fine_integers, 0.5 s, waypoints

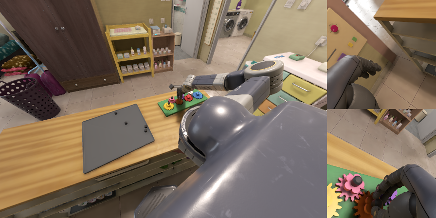R 390 -610 867, 0 0 -100, 72 -69 0, 10, tips 16 33 124, 24 58 125, 7 58 125, -10 43 56, -22 41 51. L 331 410 875, 0 0 -100, -87 -50 0, 96, tips 15 12 123, 21 -106 124, 4 -106 125, -13 -107 122, -28 -104 102. Base. Head -50 48. Camera 83 -61 1421, 43 -51 -74, -76 -65 0
38953,-61029,86739,-28885,-12347,-8,1017,1556,3285,12390,2420,5763,12516,650,5840,12544,-995,4264,5595,-2166,4135,5093,33122,40961,87548,-27199,15671,73,9600,1505,1200,12308,2110,-10568,12423,401,-10622,12530,-1254,-10689,12155,-2815,-10438,10222,0,0,0,-8651,8346

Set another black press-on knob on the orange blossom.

38952,-61035,86731,-28885,-12345,-5,1465,1565,2982,12403,2416,6091,12530,662,6141,12539,-1027,4207,5607,-2113,4094,5178,33130,41023,87520,-27205,15675,63,9600,1504,1200,12308,2111,-10567,12423,401,-10621,12530,-1255,-10690,12155,-2815,-10437,10222,-3,12,2,-8648,8346
